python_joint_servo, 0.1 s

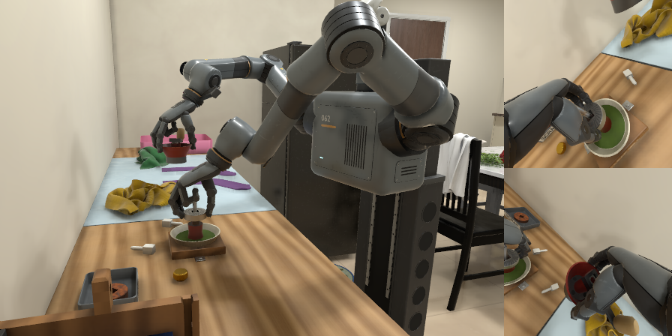R joints 37 123 -31 119 -77 51 -150, 478 -314 1030, -1 0 -100, 100 -5 -1, 80, tips 17 -3 124, 28 95 125, 6 91 125, -14 43 56. L joints 120 33 -117 117 56 -41 104, 497 -119 895, 0 0 -100, -90 44 0, 50, tips 17 -13 124, 27 -80 125, 6 -78 124, -14 -42 57. Torso joints 570. Base. Camera 805 707 1204, -48 -85 -22, -87 49 1
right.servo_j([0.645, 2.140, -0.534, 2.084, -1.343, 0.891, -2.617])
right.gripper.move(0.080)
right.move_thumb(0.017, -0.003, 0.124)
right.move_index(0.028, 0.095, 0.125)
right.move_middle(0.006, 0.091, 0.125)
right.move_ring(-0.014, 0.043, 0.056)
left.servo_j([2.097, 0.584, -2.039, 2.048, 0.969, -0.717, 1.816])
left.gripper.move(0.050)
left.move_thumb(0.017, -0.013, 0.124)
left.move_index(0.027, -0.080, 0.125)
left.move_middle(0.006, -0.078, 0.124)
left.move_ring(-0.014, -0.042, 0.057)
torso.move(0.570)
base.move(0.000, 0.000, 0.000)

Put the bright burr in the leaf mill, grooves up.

right.servo_j([0.648, 2.146, -0.536, 2.087, -1.338, 0.889, -2.618])
right.gripper.move(0.065)
right.move_thumb(0.019, 0.029, 0.124)
right.move_index(0.027, 0.073, 0.126)
right.move_middle(0.004, 0.078, 0.124)
right.move_ring(-0.013, 0.042, 0.057)
left.servo_j([2.092, 0.583, -2.041, 2.050, 0.955, -0.719, 1.827])
left.gripper.move(0.035)
left.move_thumb(0.021, -0.047, 0.116)
left.move_index(0.026, -0.061, 0.121)
left.move_middle(0.006, -0.062, 0.119)
left.move_ring(-0.013, -0.042, 0.057)
torso.move(0.571)
